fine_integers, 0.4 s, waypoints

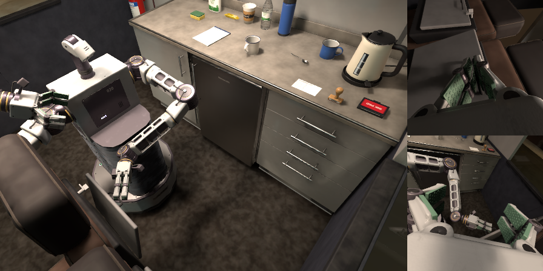R 347 -212 1174, 46 73 -51, 86 -51 4, 112. L 539 -248 857, 76 -62 18, -1 26 97, 8. Camera 1120 -311 1723, -47 44 -76, 73 68 -7
34729,-21229,117442,-20680,-12111,-12083,11192,53882,-24822,85717,12151,7275,5738,762

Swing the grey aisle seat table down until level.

34695,-21292,117427,-20686,-12105,-12084,11194,53781,-19248,81234,9339,7909,4342,0
